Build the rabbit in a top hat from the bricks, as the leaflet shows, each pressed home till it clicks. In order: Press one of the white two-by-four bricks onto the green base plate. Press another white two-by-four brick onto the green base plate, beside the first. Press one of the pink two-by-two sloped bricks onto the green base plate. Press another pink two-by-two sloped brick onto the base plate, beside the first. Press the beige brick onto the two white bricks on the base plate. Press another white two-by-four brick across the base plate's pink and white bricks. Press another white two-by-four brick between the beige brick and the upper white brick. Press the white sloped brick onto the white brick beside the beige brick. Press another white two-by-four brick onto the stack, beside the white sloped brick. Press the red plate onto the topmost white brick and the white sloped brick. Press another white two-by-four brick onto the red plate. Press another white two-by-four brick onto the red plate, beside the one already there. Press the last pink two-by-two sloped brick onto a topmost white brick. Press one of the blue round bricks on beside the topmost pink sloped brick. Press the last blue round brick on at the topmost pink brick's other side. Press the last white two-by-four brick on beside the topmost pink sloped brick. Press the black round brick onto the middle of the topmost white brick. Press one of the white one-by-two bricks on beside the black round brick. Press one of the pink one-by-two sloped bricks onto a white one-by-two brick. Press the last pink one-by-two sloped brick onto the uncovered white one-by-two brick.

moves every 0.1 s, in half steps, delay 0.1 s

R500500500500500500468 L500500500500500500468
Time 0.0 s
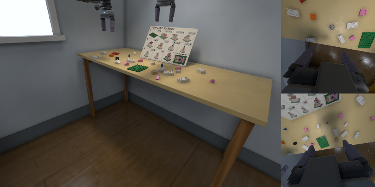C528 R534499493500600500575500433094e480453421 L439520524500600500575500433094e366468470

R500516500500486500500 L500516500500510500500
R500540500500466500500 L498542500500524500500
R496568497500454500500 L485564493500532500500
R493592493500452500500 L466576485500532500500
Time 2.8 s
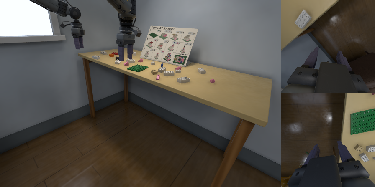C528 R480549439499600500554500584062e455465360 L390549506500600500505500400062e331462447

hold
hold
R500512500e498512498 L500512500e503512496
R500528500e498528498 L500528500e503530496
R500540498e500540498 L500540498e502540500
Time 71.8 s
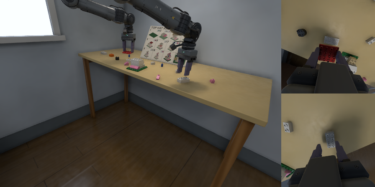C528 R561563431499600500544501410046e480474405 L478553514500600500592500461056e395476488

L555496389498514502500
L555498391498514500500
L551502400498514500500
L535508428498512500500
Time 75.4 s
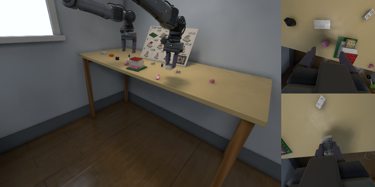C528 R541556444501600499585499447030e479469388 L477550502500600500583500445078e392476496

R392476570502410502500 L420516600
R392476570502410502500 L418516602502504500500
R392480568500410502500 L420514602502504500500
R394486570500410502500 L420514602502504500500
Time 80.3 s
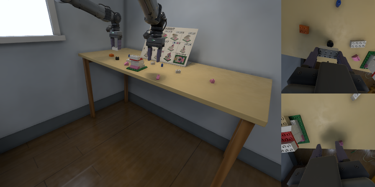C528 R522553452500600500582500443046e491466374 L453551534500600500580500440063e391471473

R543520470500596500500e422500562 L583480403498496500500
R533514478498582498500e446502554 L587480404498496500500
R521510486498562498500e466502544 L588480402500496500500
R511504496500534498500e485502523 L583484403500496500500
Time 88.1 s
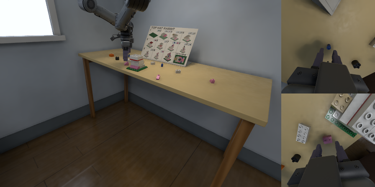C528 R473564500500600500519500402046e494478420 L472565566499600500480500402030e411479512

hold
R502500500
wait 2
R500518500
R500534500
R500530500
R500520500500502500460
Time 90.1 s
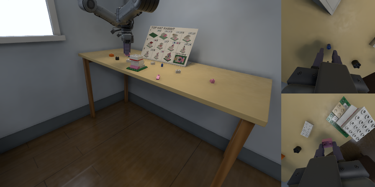C528 R475550496500600501536501407030e502479416 L472565567500600500480500402030e411479511

R556468417498434502500
R561492410500434500500
R550508425500444500500
R532514452500458500500
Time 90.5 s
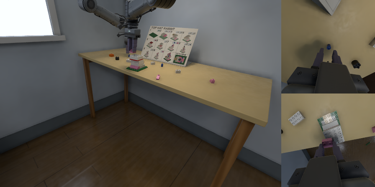C528 R487545478500600500576500435030e516477397 L472565566500600500480500402030e411479511

R514508480500476498500
hold
hold
R500502500
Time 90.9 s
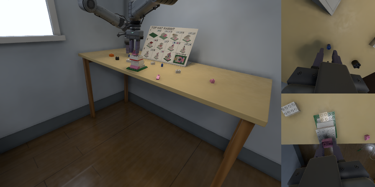C528 R490546474500600500585500447030e518475390 L472565567500600500480500402030e411479511

hold
R502504502500502500500
R501508504
R500512502
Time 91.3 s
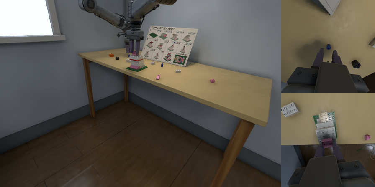C528 R490547474500600500584500446030e517475390 L472565566500600500480500402030e411479511

R500516500
R502520498
R502524498
R502526498
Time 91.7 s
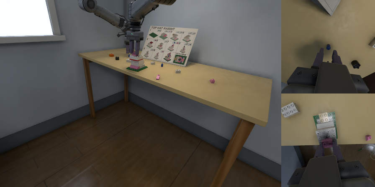C528 R490548475500600500584500446030e516475391 L473565566500600500480500402030e411479512

hold
hold
hold
R500506498
R500492498
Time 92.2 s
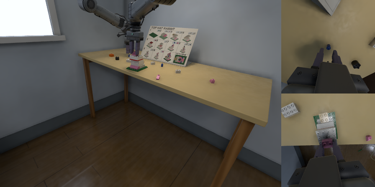C528 R490548475500600501585500447030e516475391 L473565566500600500480500402030e411479512

R500488498
R502492500
hold
hold
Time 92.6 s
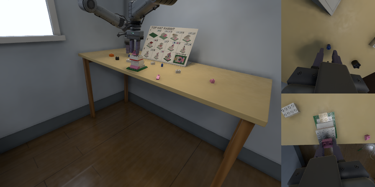C528 R490546475500600500584500446030e517475390 L472565566500600500480500402030e411479511

R500504500
R500508500500502500500
R498508500
R498508500
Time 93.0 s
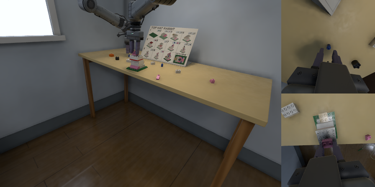C528 R490547475500600500584500446030e517475391 L472565566500600500480500402030e411479511

R500510500
R500512500
R500520500
R500524498
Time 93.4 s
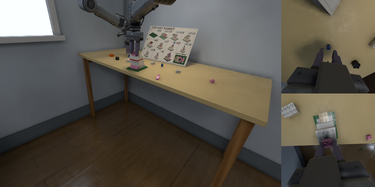C528 R490548475500600500584500445030e516475391 L473565566500600500480500402030e411479511

R500526498
hold
hold
hold
R500506500
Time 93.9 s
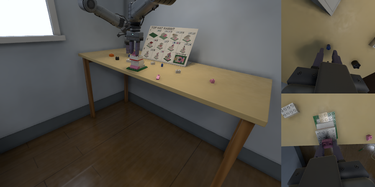C528 R490548475500600501584500445030e516475391 L473565566500600500480500402030e411479512

R500492500
R500488500
hold
hold
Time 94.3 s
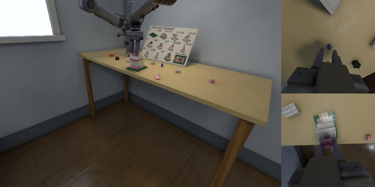C528 R490547475500600500584500446030e517475391 L472565567499600500480500402030e411479511

hold
R500504500
R502508500
R500510498
R498508498
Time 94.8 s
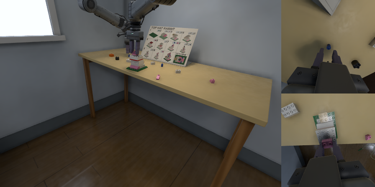C528 R490547475500600500584500446030e516475391 L472565566500600500480500402030e411479511

R500508500
R500512500
R500516500
R500520500
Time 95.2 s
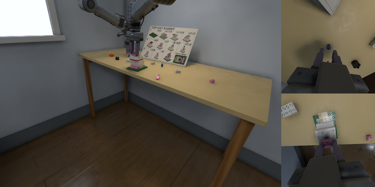C528 R490549474500600500584500446030e516475391 L472565566500600500480500402030e411479511

hold
hold
R502518500498498502500
hold
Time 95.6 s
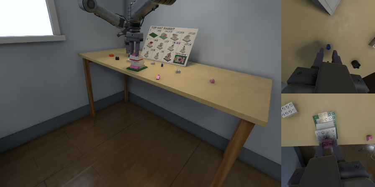C528 R490549474501600501584500446030e516475391 L472565566500600500480500402030e411479512

hold
R500510500
R500502500498500502510
hold
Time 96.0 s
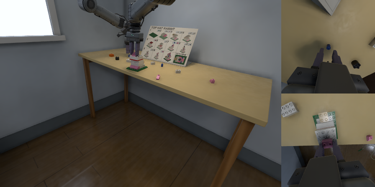C528 R490549474500600500584500446030e516475390 L472565566499600500480500402030e411479512

R500500500500500500500
hold
hold
hold
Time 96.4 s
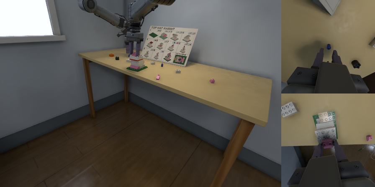C528 R490549474500600500584500446040e516475390 L472565566500600500480500402030e411479511

hold
R498490498
R497478495
R499474496
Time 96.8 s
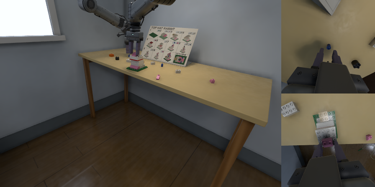C528 R490547474500600500584500446040e516475390 L472565566499600500480500402030e411479511

R498476498
R498486500
hold
hold
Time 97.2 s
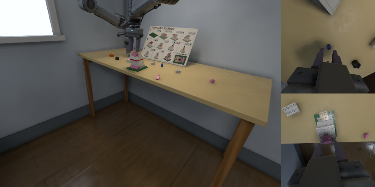C528 R490543474500600500584500446040e519474390 L472565566500600500480500402030e411479511

R498500500500500500472
hold
hold
hold
hold
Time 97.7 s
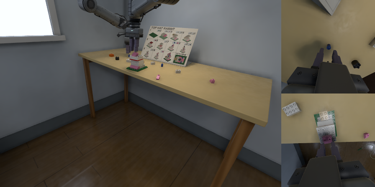C528 R489543474500600500584500446015e519474390 L472565566500600500480500402030e411479511

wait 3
R500502500
R500508500
R500514500
R500518500
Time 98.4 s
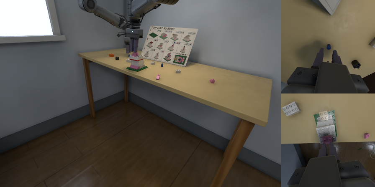C528 R489544473500600500584500446012e519474390 L472565566500600500480500402030e411479511

R500518500
R500518500
R502524500
hold
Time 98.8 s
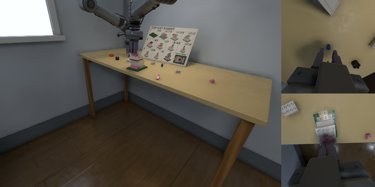C528 R489547473500600500584500446012e517474390 L473565566500600500480500402030e411479511

hold
hold
R502512500 L500516502
R502502500 L500532502
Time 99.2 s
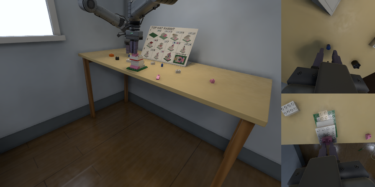C528 R489547473500600501584500446012e518474390 L473565566500600500480500402030e411479512

R502498500 L500528500
L500518500500500500470
L500510500
hold
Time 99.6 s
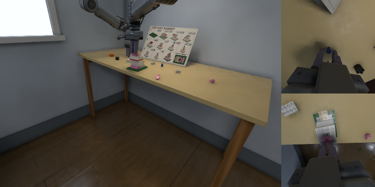C528 R490546473500600500584500446012e518475390 L472571566499600500480500402030e411478514

hold
hold
hold
R500498500 L498496500
R507480506 L501476496
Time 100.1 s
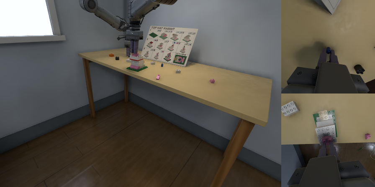C528 R490546473500600500584500446012e517475390 L473571567499600500480500402015e411478515

R524464513500504500518 L502456488
R561472531500524500500 L508446459498504500500
R594492548500550500500 L514444423498508500500
R608520553498572500500 L515452395500512500500
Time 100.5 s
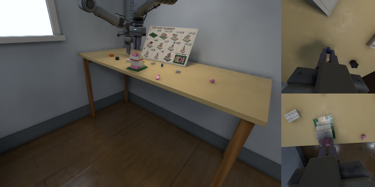C528 R497541477500600500580500440012e516475390 L473562562500600500479500402015e409479508

R609544555500588500500 L519460379500516500500
R609558557500596498500 L522464374500516500500
R609562555500596498500 L522464374500516500500
R607562555500596498500e474508605 L522464374498516500500
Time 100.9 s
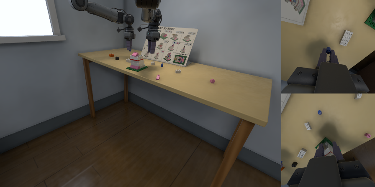C528 R521549489499600499528500404030e503478404 L477553537500600500469500405015e401478497

R596562548500594498500 L522464374498516500500
R568552534500580498500 L522464374498514500500
R538538522500560498500 L521466376498514500500
R516522509500534498500 L519472375500516502500
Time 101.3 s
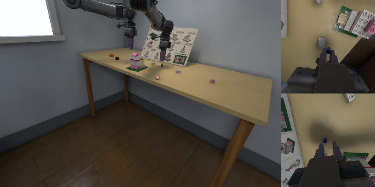C528 R541562499499600500461499408030e499479426 L481544509500600500458500409015e394477497

L519482386500516502500
L515500417498512500500
L508516451498510500500
L502514478
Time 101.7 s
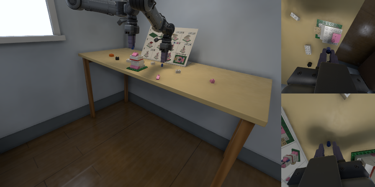C528 R543565499500600500448500415030e499478431 L485540485500600500448500415015e398478502

hold
hold
hold
L504500503
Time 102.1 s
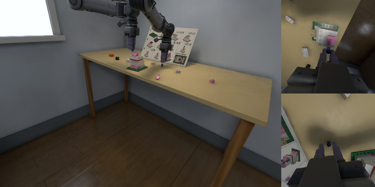C528 R543565500500600500448500415030e498478431 L485542482500600500446500416015e399478503

L504502503
L502510502
L500516502
L500518500
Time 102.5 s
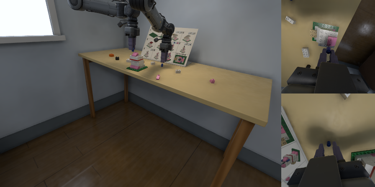C528 R543565500500600500448500415030e498478431 L486543482500600500446500416015e399478503

L502516498
L502514498
L502512498
L500508500
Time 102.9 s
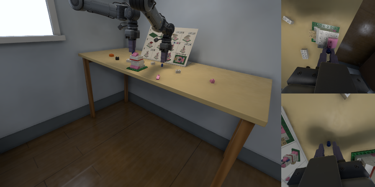C528 R543565500500600500448500415030e498478431 L486547482500600500446500416015e400478504

L500506502
L498508502
L498512500
L498514500
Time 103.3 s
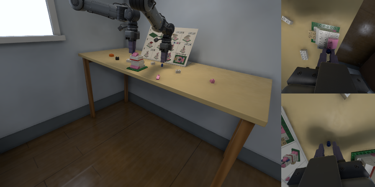C528 R543565500500600500448500415030e498478431 L486548482500600500446500416015e401478505

L498518500
hold
hold
hold
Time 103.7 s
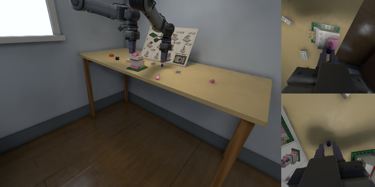C528 R543565500500600500448500415030e498478431 L486548482500600499446500416015e401478505

L498506500
L498496500
L498494500
R500500500 L500496500
L502500498
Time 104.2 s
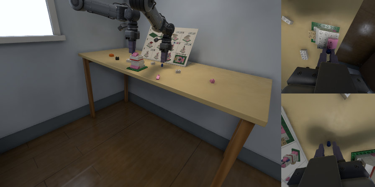C528 R543565500500600500448500415030e499478431 L486547482500600500446500416015e401478505

L502504498
L500506500
L498506502
L498508500
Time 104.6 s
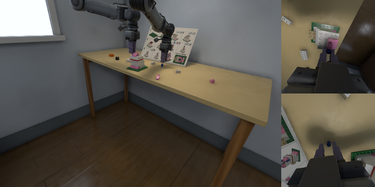C528 R543565500500600500448500415030e499478431 L486548482500600500446500416015e401478505

L500510500
L500512500
L500510500
L500512500
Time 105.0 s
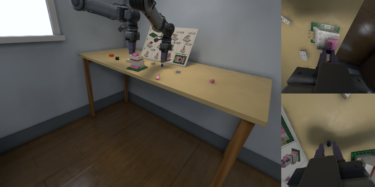C528 R543565500500600500448500415030e499478431 L486549482500600500446500416015e401478505

hold
hold
R502516498 L500506500
R502532498 L500502500
R500530498e507500504
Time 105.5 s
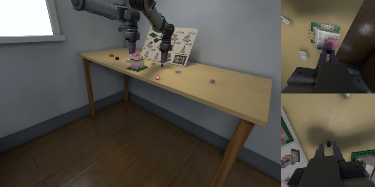C528 R543566500500600500448500415030e498478432 L486549482500600500446500416015e401478505

R498520500500500500470e511500496 L500502500500500500510
R500510498e504500499
hold
hold
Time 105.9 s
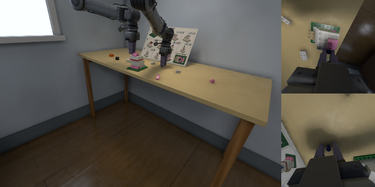C528 R543571499500600500448500415030e500478432 L486549482500600500446500416015e401478506

hold
hold
R500496500 L500498500
R500476500 L500486502
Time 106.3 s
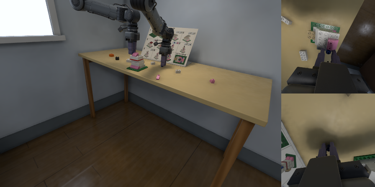C528 R543571499500600500448500415014e500478432 L486549482500600500446500416025e401478506

R495454495 L499472506500496500540
R471436480 L497470526500478500540
R447432469 L494474548500456500540
R458458477 L488488569500434500540
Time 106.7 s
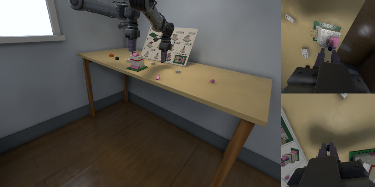C528 R541561498500600500448500415014e498479425 L486544485500600500452500412031e399478503

R486486491 L487504583500420500533
L491526582502416500500
L494546570502414500500
L493560566500414500500
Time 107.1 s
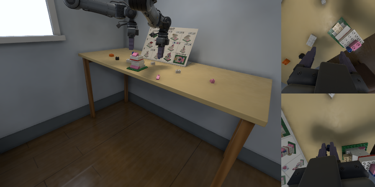C528 R535556495500600500448500415014e498479419 L484545501500600500508500400079e394477499

L491564564500416500500
L492560558502416500500
R493496496 L494550550502418500500
R460472475500502500500 L494536538502430500500
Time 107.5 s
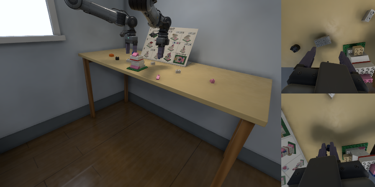C528 R535556495500600500448500415014e498479419 L482559515500600499568500427079e398477493

R426446454 L496524522500446500500
R406438440 L496512507500472500500
R402442439 L500504502502492500500
R402458441
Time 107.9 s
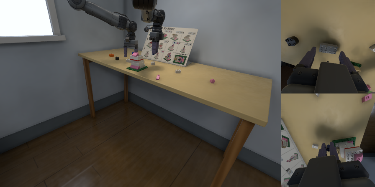C528 R521546486500600500447500415014e504479404 L481565521500600499592500460079e403478489

R408478442
R432500455498502502500
R459512473
R480512490
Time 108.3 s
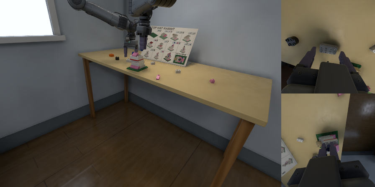C528 R502540475500600500447500415014e516476395 L481565521500600500592500460079e403478490

hold
R500500500
hold
R500502500
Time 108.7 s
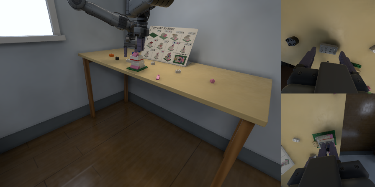C528 R500542474500600499446499416014e514476394 L481565521500600500592500460079e403478490

R502508498
R502514498
R500518500
R498518500
